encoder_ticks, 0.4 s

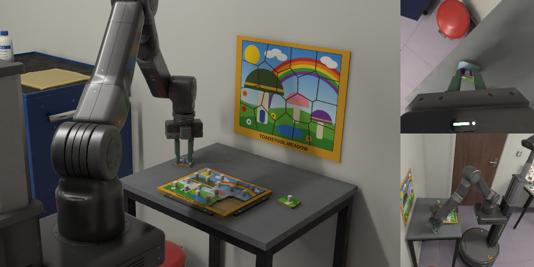R joints -29 55 79 0 47 -23, 574 209 822, 0 -1 -100, 79 -61 0, 27. Torso joints 459. Base. Camera -597 -908 1454, 70 63 -32, 67 -74 1
1719,2669,2942,2045,2583,1784,27,459,0,0,2048

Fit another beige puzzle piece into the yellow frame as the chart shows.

1721,2668,2944,2051,2577,1777,0,458,0,0,2048
